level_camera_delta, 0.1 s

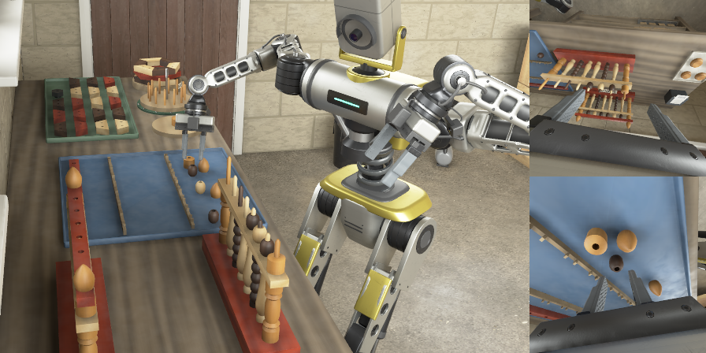R -164 847 1910, -2 93 -37, 100 -1 -7, 38. L 247 522 1182, -53 85 -6, 11 0 -99, 110. Base. Camera 918, 3 43 90, 100 -6 0

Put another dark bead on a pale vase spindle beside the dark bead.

R499519498500499501500 L500500500 B500500500
